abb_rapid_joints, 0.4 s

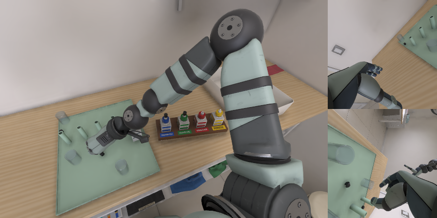R joints 133 23 32 125 -12 8 -126, 456 9 135, 66 24 -71, -35 94 -1, 19, tips 12 17 104, 13 62 106, 5 37 62, -8 34 55. L joints 158 -8 -42 124 -39 -5 -15, 457 328 203, 0 0 -100, -100 0 0, 81, tips 13 10 103, 18 -89 104, 3 -89 105, -11 -90 102. Torso joints 668. Base. Head -33 48. Camera 120 -42 599, 56 -36 -75, -54 -84 0
T_ROB_R: MoveAbsJ [133.5,23.0,32.1,125.0,-11.6,8.0,-125.6], vmax, fine, tool0;
T_ROB_R: g_MoveTo 19.1;
T_ROB_R: Set_thumb [12.4,17.4,104.4];
T_ROB_R: Set_index [12.9,61.5,105.7];
T_ROB_R: Set_middle [5.2,36.7,62.1];
T_ROB_R: Set_ring [-8.2,33.8,55.0];
T_ROB_L: MoveAbsJ [157.7,-7.7,-42.0,123.8,-39.0,-5.1,-14.9], vmax, fine, tool0;
T_ROB_L: g_MoveTo 80.6;
T_ROB_L: Set_thumb [12.6,10.3,103.3];
T_ROB_L: Set_index [17.7,-89.0,104.3];
T_ROB_L: Set_middle [3.4,-89.5,105.3];
T_ROB_L: Set_ring [-10.6,-90.1,102.1];
Set_torso [668.2];
Set_base [0.0,0.0,0.0];
Set_head [-32.9,48.4];

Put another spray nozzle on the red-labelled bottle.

T_ROB_R: MoveAbsJ [131.7,22.8,31.6,124.5,-12.4,8.8,-127.0], vmax, fine, tool0;
T_ROB_R: g_MoveTo 19.0;
T_ROB_R: Set_thumb [12.6,17.0,104.3];
T_ROB_R: Set_index [12.4,61.8,105.2];
T_ROB_R: Set_middle [5.2,36.9,61.9];
T_ROB_R: Set_ring [-8.2,33.6,54.8];
T_ROB_L: MoveAbsJ [157.7,-7.8,-41.9,123.8,-39.0,-5.1,-14.8], vmax, fine, tool0;
Set_base [0.0,0.4,0.0];
